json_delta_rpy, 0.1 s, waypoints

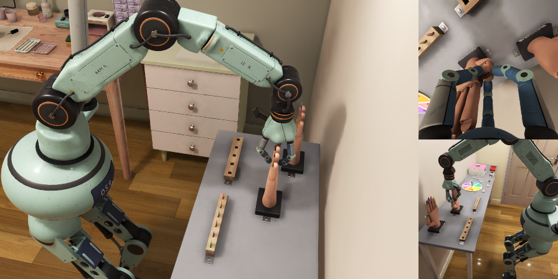R 564 104 138, 1 0 -100, 89 46 1, 21, tips 0 -19 146, 16 7 143, -16 9 144. Base. Camera 589 -789 938, -19 74 -64, 97 25 1

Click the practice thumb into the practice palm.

{"arm": {"position": {"x": -4.7, "y": 6.6, "z": 76.1}, "rotation": {"roll": 0.3, "pitch": 0.3, "yaw": 0.4}, "grip": 0.14, "thumb": {"thumb_x": 0.0, "thumb_y": 3.0, "thumb_z": -1.0}, "index": {"index_x": -0.2, "index_y": 2.1, "index_z": 0.9}, "middle": {"middle_x": 1.1, "middle_y": 0.5, "middle_z": -0.3}}, "base": {"forward": -0.1, "left": -0.2, "turn_left": 0.0}}
